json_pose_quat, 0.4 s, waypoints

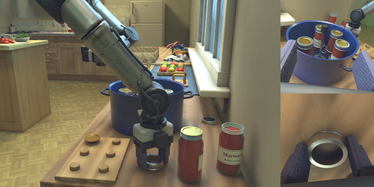R 426 -561 15, 0 0 -100, 88 48 0, 57. L 262 -103 229, 68 -73 0, -73 -68 0, 86. Base. Camera 401 -1168 378, -1 96 -28, 100 1 0
{"right": {"position": [0.426, -0.561, 0.015], "rotation": [0.000, -0.509, -0.861, -0.001], "gripper": 0.057}, "left": {"position": [0.262, -0.103, 0.229], "rotation": [0.284, 0.650, -0.281, 0.647], "gripper": 0.086}, "base": [0.000, 0.000, 0.000]}

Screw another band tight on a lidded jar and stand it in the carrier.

{"right": {"position": [0.427, -0.562, 0.046], "gripper": 0.047}}
